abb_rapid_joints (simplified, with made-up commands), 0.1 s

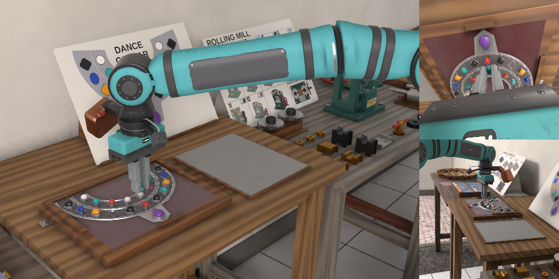R joints -24 22 78 0 80 38, 810 332 895, 0 0 -100, 23 97 -1, 11. Camera 255 1126 1450, 40 -81 -43, -89 -45 1
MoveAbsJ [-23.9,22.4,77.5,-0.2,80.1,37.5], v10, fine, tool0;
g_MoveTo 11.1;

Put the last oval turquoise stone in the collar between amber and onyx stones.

MoveAbsJ [-25.7,26.6,72.2,0.0,80.8,45.0], v300, fine, tool0;
g_MoveTo 0.0;
